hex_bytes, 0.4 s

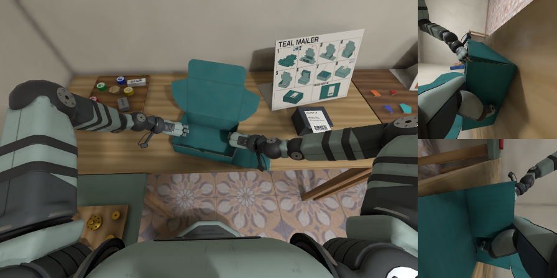R 107 621 380, -3 79 61, -98 -14 14, 0, tips 10 32 104, 17 42 105, 2 41 105, -10 43 102. L -120 619 418, 21 86 47, -97 12 21, 5, tips 9 -30 103, 17 -47 104, 4 -48 104, -11 -50 102. Base. Head -1 58. Camera 643, 0 85 53, 100 0 0

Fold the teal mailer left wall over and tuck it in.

7FD80180A800800800FFF8008008008008008007FA8098087F980780D78E7EC743800800800E2E7E58668128017C88038007DB8027FE7CE805800800800800800
